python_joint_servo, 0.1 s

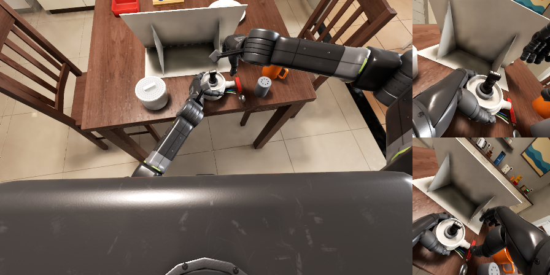R joints 70 38 -87 107 29 -64 69, 521 -95 170, 16 3 -99, 97 20 16, 66, tips 15 6 125, 21 87 125, 4 88 125, -13 88 121, -28 90 109. L joints 9 -2 -32 84 -29 -31 104, 521 -41 51, 48 -70 -53, -83 -56 -2, 96, tips 17 7 123, 22 -108 123, 5 -107 126, -11 -103 122, -28 -101 104. Torso joints 349. Base. Camera 51 -3 655, 37 -1 -93, -3 -100 0
right.servo_j([1.220, 0.667, -1.517, 1.864, 0.502, -1.109, 1.213])
right.gripper.move(0.066)
right.move_thumb(0.015, 0.006, 0.125)
right.move_index(0.021, 0.087, 0.125)
right.move_middle(0.004, 0.088, 0.125)
right.move_ring(-0.013, 0.088, 0.121)
right.move_little(-0.028, 0.090, 0.109)
left.servo_j([0.156, -0.032, -0.552, 1.464, -0.508, -0.547, 1.818])
left.gripper.move(0.096)
left.move_thumb(0.017, 0.007, 0.123)
left.move_index(0.022, -0.108, 0.123)
left.move_middle(0.005, -0.107, 0.126)
left.move_ring(-0.011, -0.103, 0.122)
left.move_little(-0.028, -0.101, 0.104)
torso.move(0.349)
base.move(0.000, 0.000, 0.000)

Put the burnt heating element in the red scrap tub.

right.servo_j([1.243, 0.510, -1.511, 1.735, 0.621, -1.188, 1.189])
right.move_ring(-0.013, 0.088, 0.122)
right.move_little(-0.027, 0.089, 0.109)
left.servo_j([0.158, -0.032, -0.552, 1.453, -0.494, -0.546, 1.822])
left.gripper.move(0.085)
left.move_thumb(0.015, -0.033, 0.123)
left.move_index(0.017, -0.079, 0.128)
left.move_middle(0.006, -0.085, 0.127)
left.move_ring(-0.009, -0.092, 0.124)
torso.move(0.350)
